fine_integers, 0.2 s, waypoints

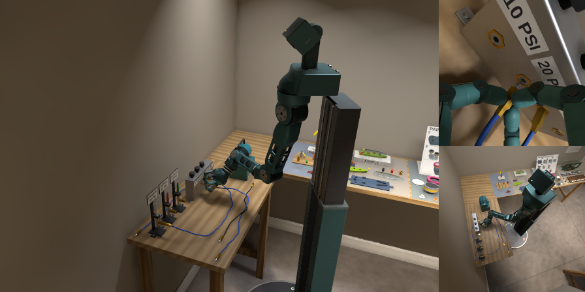R 430 -322 901, 68 -36 -64, -12 -91 39, 10, tips 0 -15 136, 7 4 135, -14 8 136. Base. Camera 418 1358 1930, -3 -90 -43, -100 3 1
42956,-32235,90149,25218,571,10248,957,0,-1490,13588,749,432,13542,-1360,785,13573,0,0,0

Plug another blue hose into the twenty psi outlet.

43546,-32599,90145,25210,566,10249,0,0,-786,13032,649,375,13512,-575,-6,12796,-2,0,-1
